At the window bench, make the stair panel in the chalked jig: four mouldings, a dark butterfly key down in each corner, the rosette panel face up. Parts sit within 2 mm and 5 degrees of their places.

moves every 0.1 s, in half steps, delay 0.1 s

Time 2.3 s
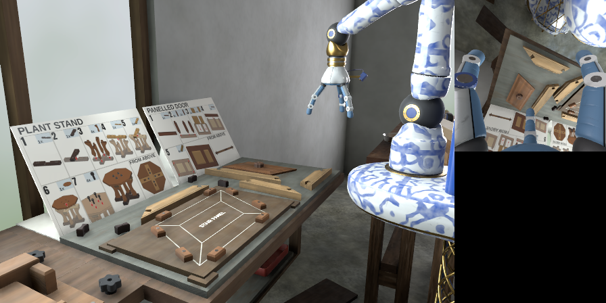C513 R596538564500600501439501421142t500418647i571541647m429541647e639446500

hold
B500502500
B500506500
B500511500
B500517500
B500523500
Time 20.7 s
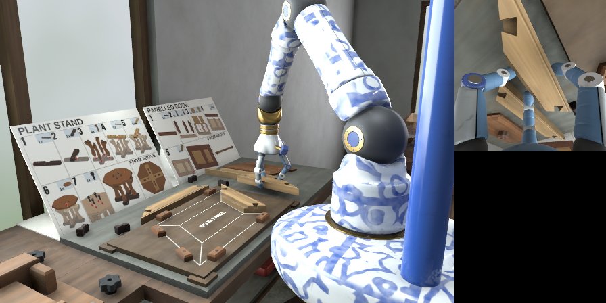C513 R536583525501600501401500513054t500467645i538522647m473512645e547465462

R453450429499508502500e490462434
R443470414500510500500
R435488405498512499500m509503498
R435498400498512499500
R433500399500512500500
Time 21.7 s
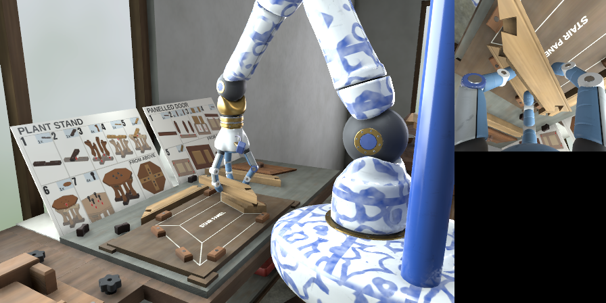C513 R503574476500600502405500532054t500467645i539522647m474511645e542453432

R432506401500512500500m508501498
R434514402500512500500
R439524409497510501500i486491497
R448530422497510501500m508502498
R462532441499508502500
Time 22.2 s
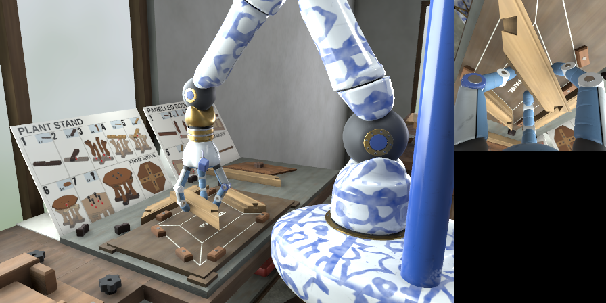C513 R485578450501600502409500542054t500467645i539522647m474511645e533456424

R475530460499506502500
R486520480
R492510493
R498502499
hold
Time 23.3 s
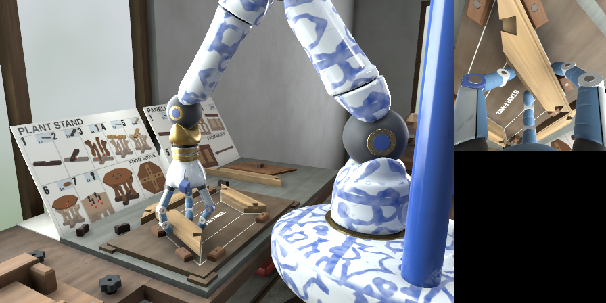C513 R480585443499600500410499545054t500467645i539521647m474511645e527459424

R500510500
R500510500
R500512500
R500510500
R498506499
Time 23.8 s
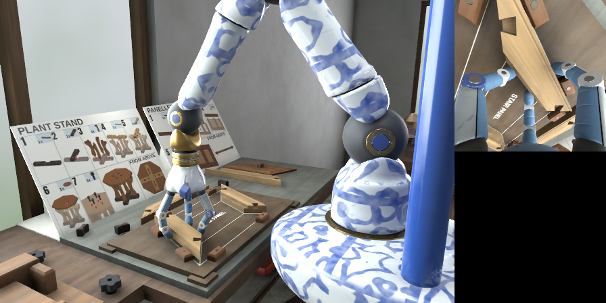C513 R480589443499600499410499544054t500467645i539522647m474512645e525460425

R498504499
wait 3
R500500500t500502500i493495499m504501499
Rt500499500i499500500m500499500
Ri501500500m499501500
Rt500498500i501501500m498502500
Rt500498500i501501500
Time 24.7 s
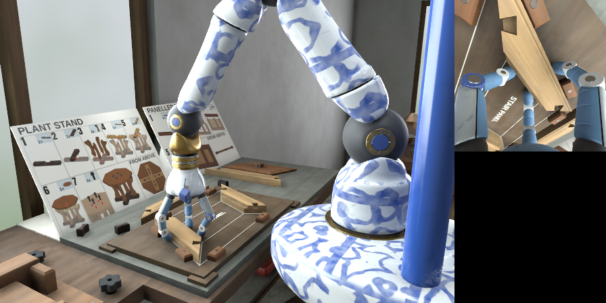C513 R480590443498600499410499544059t500465646i541523647m472512645e525461425

Rt500497500i502501500m498502500
Rt500488501i507504500m488509501
Rt500487501i507505500m485511501
Ri504503500m489509501
Ri500501499m493507500
Ri498499499m495505500
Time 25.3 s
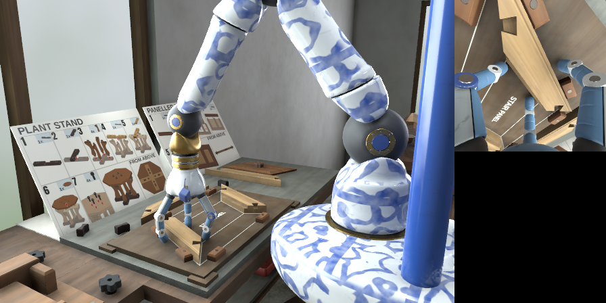C513 R480590443498600499410499544083t500452647i547527647m459523646e525461425

Ri497498500
Ri496498500m497503501
R500498500
R500496500
Rm501499500
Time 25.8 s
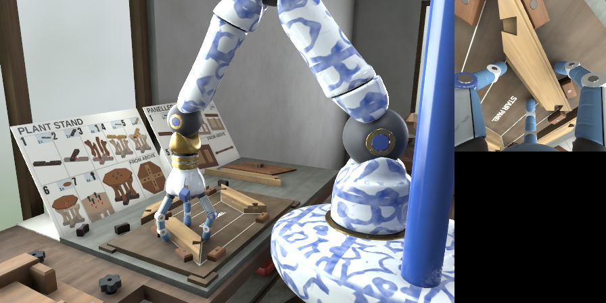C513 R480589443498600499410499544084t500451647i543525646m455527647e525460425

Rm502498500
Rm503498500
hold
R500496500m501499500
R500490500
R502474504
R505452507
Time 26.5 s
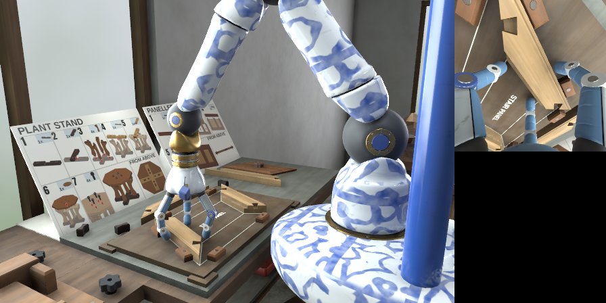C513 R479588443498600499410499544082t500451647i543525646m457525647e527459424

R509442524501498498500t500499500i501500500m499500500
R518446545501494498500
R526460571500492500500t500499500
R534480593500490500500t500499500
R538494610500488500500
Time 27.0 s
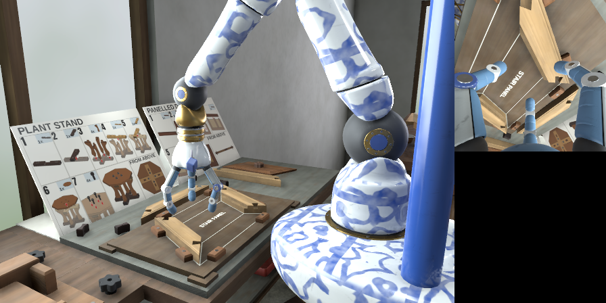C513 R484575455498600500408499540083t500451647i543525646m457525647e536455428

R541498616501488498500e499510541
R543500617501488498500e497512542
R541500616503488499500
R543500617503488499500
R543500617502488501500
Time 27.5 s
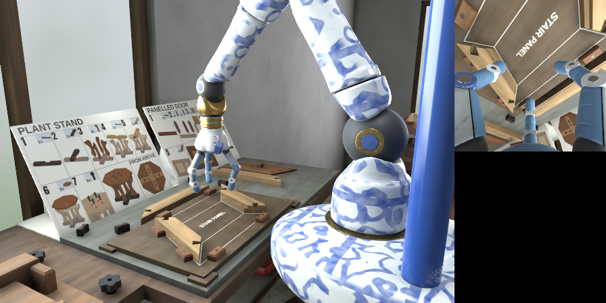C513 R496574487499600500404499529083t500450647i543525646m457525647e536458441

R542500619502488501500
R543500617503488499500
R543500617503488499500
R543500617503490499500
R542504619503490499500
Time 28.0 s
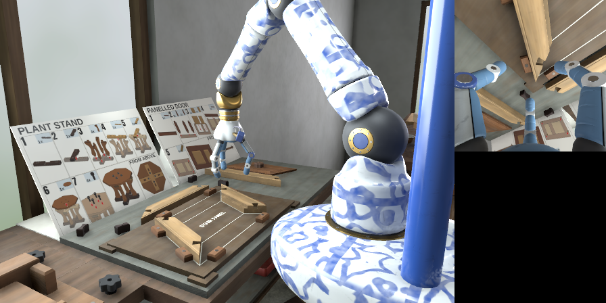C513 R508574519500600500402500518083t500450647i543525646m457525647e538467460

R542508619502488501500
R541516616502488501500
R542528612503488499500
R535536596503490499500
R528536576502492501500
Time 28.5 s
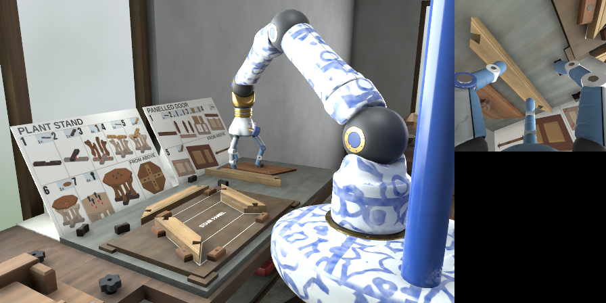C513 R520579550500600500400501507083t500450647i543525646m457525647e541486480

R517528551502494501500
R507516527
R501508510
R501502503503500499500
hold
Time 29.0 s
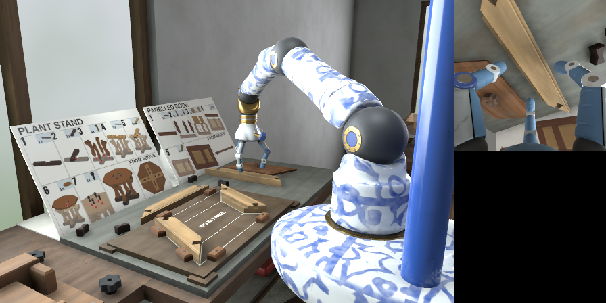C513 R524585560500600500400500503083t500450647i543525646m457525647e543494485

hold
R500502500
R500508500
R499518497
R499524497
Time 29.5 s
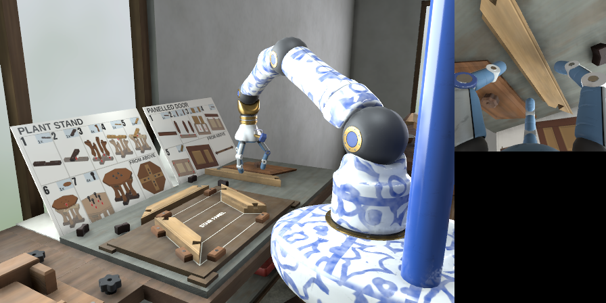C513 R524586560501600501400500503083t500450647i543525646m457525647e543494485

R501528498
R500526500502498501500t500503500i497499500m502499500
R500518500t500505500i495498500m504498500
R500510500500500500500t500505500m504498500
Rt500505500i496497500m504498500
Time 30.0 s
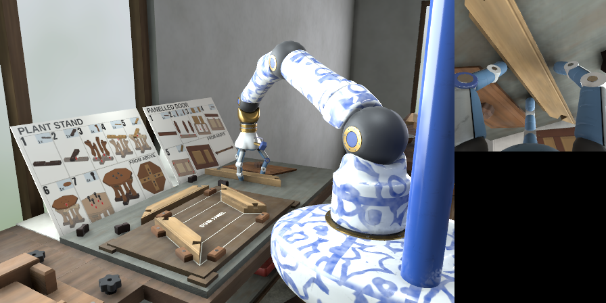C513 R523592559500600501400500502077t500454647i540523646m459524647e542497486

Rt500505500i496497500m504498500
Rt500505500i496497500m505497500
Rt500505500i496498500
Rt500499500i500501500m505497500
Rm505498500
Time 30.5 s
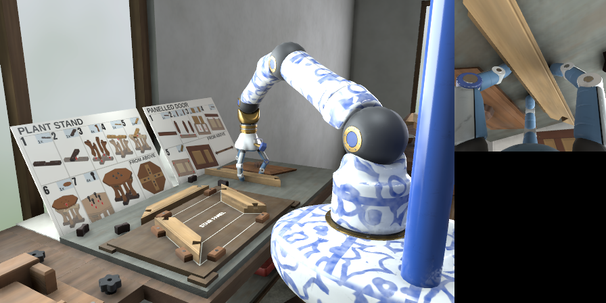C513 R523592559500600501400500503067t500460647i537521647m464520647e542497487

Rm505498500
Rm505498500
Ri500499500m506498500
Rm506498499
Rt500504499i495497499m505498498
